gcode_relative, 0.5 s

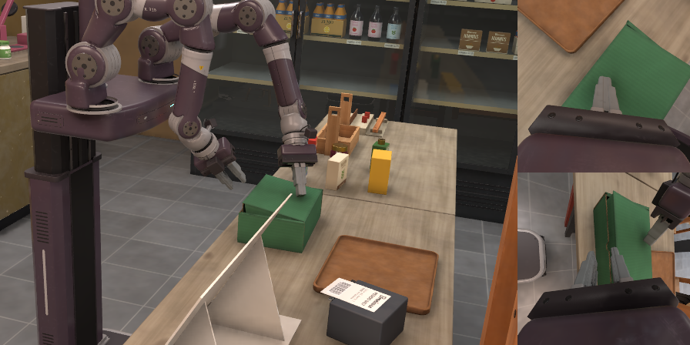R 380 -44 948, 43 52 -74, 82 11 56, 28. L 545 5 925, 28 -50 -82, -87 -49 -1, 0. Base. Camera 846 -1540 1510, -25 91 -32, 96 28 6

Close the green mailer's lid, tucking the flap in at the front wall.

T1 G91 G1 X42.6 Y-103.1 Z19.5 A-5.1 B-11.2 C-13.7 S28.0
T2 G91 G1 X-0.8 Y-0.9 Z-9.3
